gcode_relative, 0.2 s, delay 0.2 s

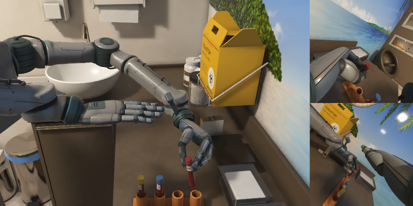R 512 23 241, 41 22 -88, 78 41 47, 27, tips 55 103 75, 27 140 92, 4 150 97, -17 141 93, -39 120 81. L 665 70 146, -10 -89 -45, -99 13 -6, 11, tips 15 -34 122, 21 -59 122, 4 -60 122, -13 -54 119, -27 -58 107. Camera 734 -501 644, -24 84 -49, 96 28 0

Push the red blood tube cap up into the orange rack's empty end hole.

T2 G91 G1 X5.8 Y-1.1 Z-1.6 A-2.1 B1.1 C0.9 S0.0
